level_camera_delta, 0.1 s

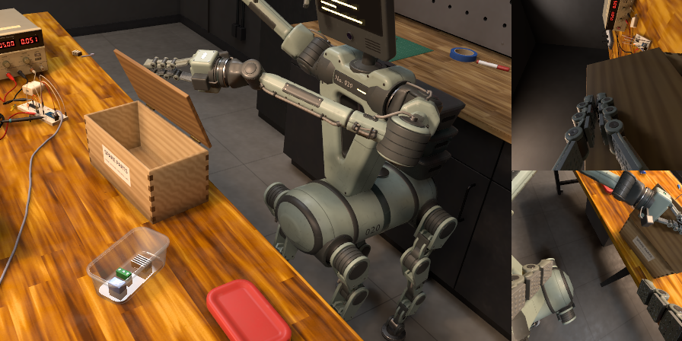R 82 382 1379, -7 77 -64, -100 -4 6, 116. L -210 480 1162, -94 11 32, 19 95 25, 5. Camera 752, 3 54 84, 100 -5 0

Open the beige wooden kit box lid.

R500500500 L513499511491501511495
